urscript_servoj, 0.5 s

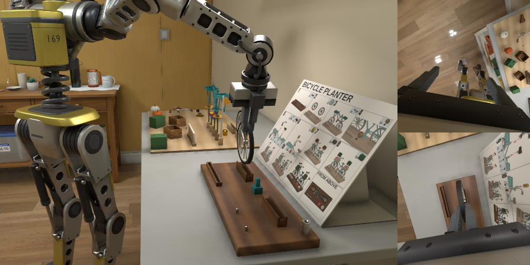R joints 65 127 -107 72 135 -65 -110, 39 -678 166, 21 16 -96, 61 -79 0, 9. L joints 122 52 -97 117 116 -98 65, 353 196 382, 0 0 -100, 0 -100 0, 110. Torso joints 484. Base. Camera -738 -936 404, 85 44 -30, 47 -88 1
servoj([1.1425, 2.2107, -1.8738, 1.2618, 2.3559, -1.1339, -1.9159]) # right
rq_move(234) # right
servoj([2.1352, 0.9147, -1.6859, 2.0389, 2.0291, -1.7125, 1.1391]) # left
rq_move(0) # left
set_torso([0.484])
set_base([0.000, 0.000, 0.0000])

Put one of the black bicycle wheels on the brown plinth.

servoj([1.1427, 2.2037, -1.9040, 1.2418, 2.3798, -1.1243, -1.9483]) # right
rq_move(255) # right
